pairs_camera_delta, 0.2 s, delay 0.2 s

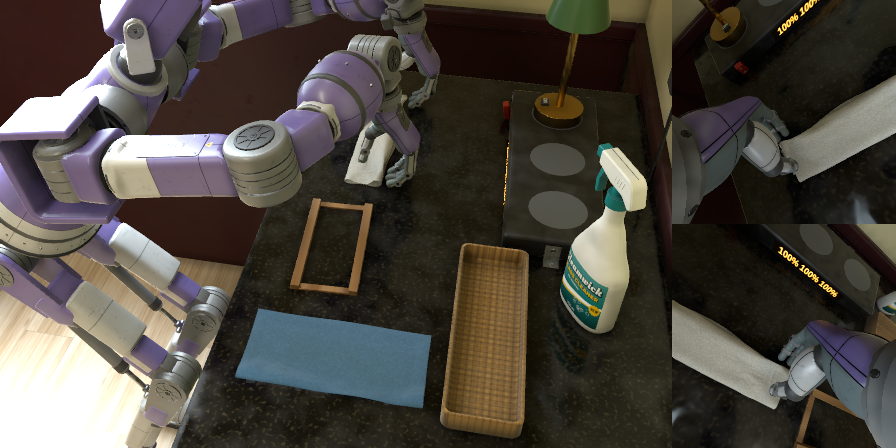R 76 -106 1438, -41 61 67, 88 46 12, 41, tips 15 19 125, 23 75 127, 4 75 126, -13 78 123. L 129 -258 1610, -42 61 67, -88 -46 -13, 41, tips 15 -19 125, 21 -76 126, 3 -74 126, -14 -76 123. Base. Camera 909, 0 -75 -66

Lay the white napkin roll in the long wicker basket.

R: position x=-3 y=-10 z=-7 rotation rx=-0.8 ry=+1.7 rz=-1.9 grip=+12 thumb thumb_x=+0 thumb_y=-7 thumb_z=+0 index index_x=-2 index_y=+6 index_z=-1 middle middle_x=+0 middle_y=+6 middle_z=+0 ring ring_x=+1 ring_y=+3 ring_z=-1 | L: position x=-3 y=-9 z=-8 rotation rx=-0.3 ry=+2.0 rz=-2.2 grip=+13 thumb thumb_x=+0 thumb_y=+7 thumb_z=-1 index index_x=+0 index_y=-5 index_z=+0 middle middle_x=+2 middle_y=-7 middle_z=-1 ring ring_x=+1 ring_y=-5 ring_z=-2
